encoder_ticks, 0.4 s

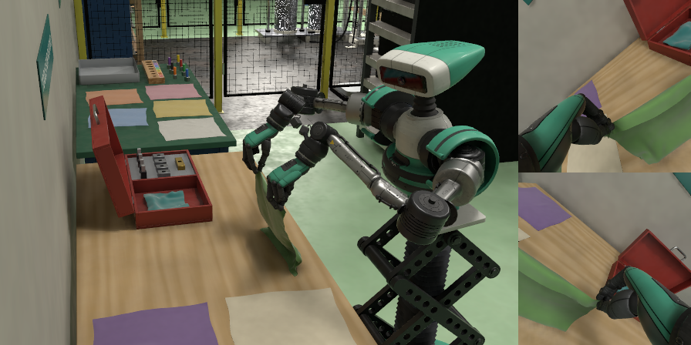R joints 93 49 -70 118 -120 91 -116, 509 -129 215, 0 0 -100, 100 -2 0, 0, tips 15 38 126, 22 51 126, 7 50 126, -10 43 55, -22 42 51. L joints 90 45 -66 116 59 -93 63, 510 108 214, -1 0 -100, -100 2 1, 0, tips 15 -47 123, 24 -45 124, 5 -49 124, -10 -43 56, -22 -42 51. Torso joints 229. Base. Camera 978 1469 951, -26 -87 -41, -96 28 2
3108,2611,1253,3393,685,3084,733,0,15,38,126,22,51,126,7,50,126,-10,43,55,-22,42,51,3070,2562,1293,3373,2716,989,2763,0,15,-47,123,24,-45,124,5,-49,124,-10,-43,56,-22,-42,51,229,0,0,2048

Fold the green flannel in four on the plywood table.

3078,2588,1225,3324,638,3026,707,0,19,75,108,19,34,118,4,34,117,-10,43,55,-22,41,51,3040,2538,1269,3302,2669,1047,2732,0,19,-74,109,18,-32,118,5,-37,117,-10,-43,56,-21,-41,51,229,0,0,2048
